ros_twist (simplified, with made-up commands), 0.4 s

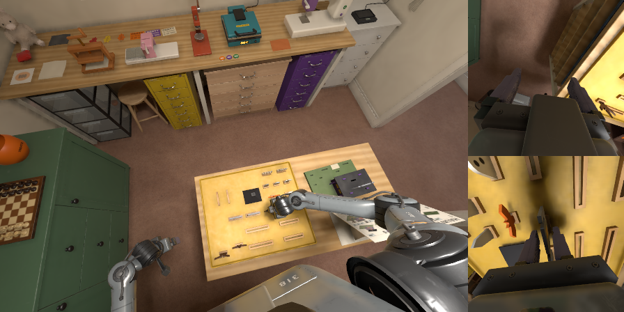R 191 -246 73, 0 0 -100, -98 20 0, 28. L 240 300 158, 0 0 -100, 7 -100 0, 93. Base. Head -23 69. Camera 211 -22 1051, 33 -14 -93, -39 -92 0

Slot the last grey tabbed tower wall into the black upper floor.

right_twist: {linear: {x: 0.001, y: -0.001, z: 0.000}, angular: {x: 0.00, y: 0.00, z: 0.00}}
right_gripper: {position: 0.000}
left_twist: {linear: {x: 0.000, y: 0.000, z: 0.000}, angular: {x: 0.00, y: 0.00, z: 0.00}}
left_gripper: {position: 0.093}
cmd_vel: {linear: {x: 0.000, y: 0.000}, angular: {z: 0.000}}
head: {pan: 0.00, tilt: 0.00}
